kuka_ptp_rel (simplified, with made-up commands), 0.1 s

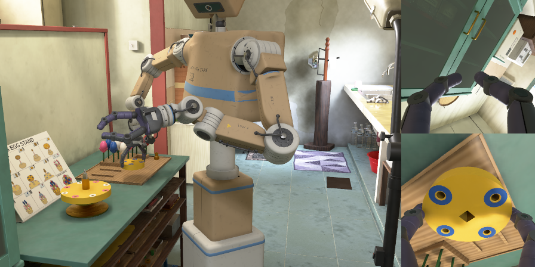R joints 43 77 -101 93 -31 -25 84, 199 -561 94, 6 -20 -98, 96 28 0, 105, tips 0 -62 147, 0 59 147. L joints 7 40 -24 128 25 -48 -33, 517 327 467, 99 4 -13, -10 85 -52, 16, tips 0 16 146, 0 -16 147. Torso joints 693. Base. Camera 733 1331 691, -42 -88 -23, -90 43 -1

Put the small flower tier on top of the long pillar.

R: PTP_REL {A1 2.77, A2 -0.29, A3 1.67, A4 3.25, A5 -4.59, A6 -1.59, A7 -2.53}
R: GRIP(89.9)
L: PTP_REL {A1 0.06, A2 -0.02, A3 -0.02, A4 -0.06, A5 -0.04, A6 0.00, A7 0.02}
